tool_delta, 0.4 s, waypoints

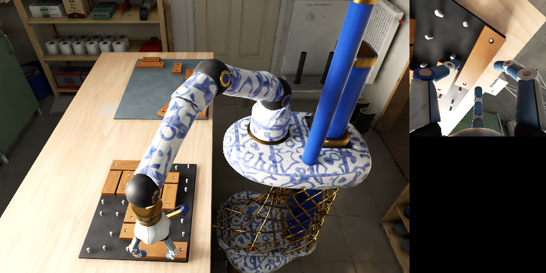R -141 768 384, 0 100 0, -6 0 -100, 69, tips 0 -45 147, 35 22 146, -35 22 146. Base. Camera 822, -1 68 73, 100 1 0

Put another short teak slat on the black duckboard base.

R490345488500500537503t500500500i503500501m498501500 B500500500
